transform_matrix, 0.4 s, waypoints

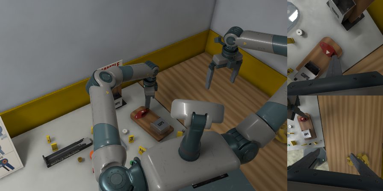R 448 -404 310, 0 0 -100, 0 -100 0, 128. L 641 -120 59, 0 0 -100, 96 -27 0, 0. Base. Camera -397 372 1239, 66 -30 -69, -37 -93 5
right matrix: 1.000 0.000 -0.002 0.448 0.000 -1.000 0.002 -0.404 -0.002 -0.002 -1.000 0.310; gripper: 0.128
left matrix: 0.275 0.961 0.001 0.641 0.961 -0.275 -0.003 -0.120 -0.002 0.002 -1.000 0.059; gripper: 0.000
base: 0.000 0.000 0.000

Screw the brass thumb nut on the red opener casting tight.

right matrix: 1.000 0.000 -0.001 0.448 0.000 -1.000 0.002 -0.404 -0.001 -0.002 -1.000 0.310
left matrix: -0.044 0.999 0.001 0.641 0.999 0.044 -0.001 -0.121 -0.001 0.001 -1.000 0.058
base: 0.000 0.000 -0.001
